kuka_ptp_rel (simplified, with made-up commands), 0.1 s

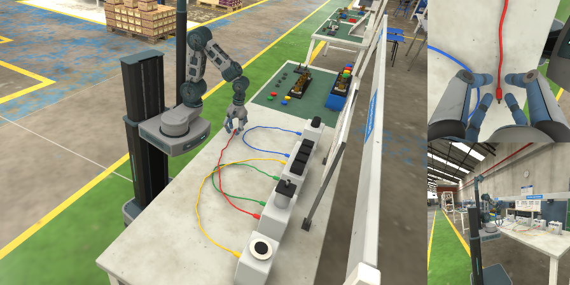R joints -99 83 -3 138 0 46 -138, 273 236 44, 0 0 -100, -91 42 0, 41, tips 0 -29 158, 29 0 158, 0 31 158, -31 0 157. Torso joints 584. Base. Camera 919 -820 866, -47 65 -60, 77 64 8

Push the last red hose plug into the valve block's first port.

PTP_REL {A1 0.07, A2 -0.18, A3 1.03, A4 0.87, A5 0.19, A6 -2.06, A7 -0.25}
GRIP(33.7)
